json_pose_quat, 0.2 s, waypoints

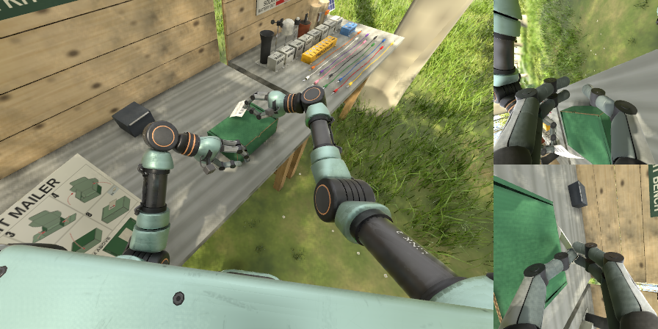R 696 72 183, 27 89 -38, 33 28 90, 0, tips 0 -7 145, 12 3 145, -12 4 147. L 460 68 175, 23 -77 -60, -25 55 -80, 18, tips 0 18 145, 12 -17 146, -12 -16 147. Base. Head 7 56. Camera 124 10 660, 55 7 -83, 12 -99 0
{"right": {"position": [0.696, 0.072, 0.183], "rotation": [0.016, 0.216, 0.801, 0.558], "gripper": 0.000, "thumb": [0.000, -0.007, 0.145], "index": [0.012, 0.003, 0.145], "middle": [-0.012, 0.004, 0.147]}, "left": {"position": [0.460, 0.068, 0.175], "rotation": [0.044, -0.167, 0.879, -0.444], "gripper": 0.018, "thumb": [0.000, 0.018, 0.145], "index": [0.012, -0.017, 0.146], "middle": [-0.012, -0.016, 0.147]}, "base": [0.000, 0.000, 0.000], "head": [0.120, 0.980]}

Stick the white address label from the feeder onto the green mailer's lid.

{"right": {"position": [0.693, 0.070, 0.166], "rotation": [0.010, 0.221, 0.805, 0.551], "thumb": [0.000, -0.001, 0.142], "index": [0.012, -0.001, 0.144], "middle": [-0.012, 0.001, 0.145]}, "left": {"position": [0.479, 0.081, 0.170], "rotation": [0.002, -0.297, 0.853, -0.430], "gripper": 0.009, "thumb": [0.000, 0.013, 0.145], "index": [0.012, -0.012, 0.146], "middle": [-0.012, -0.011, 0.147]}, "head": [0.118, 0.980]}
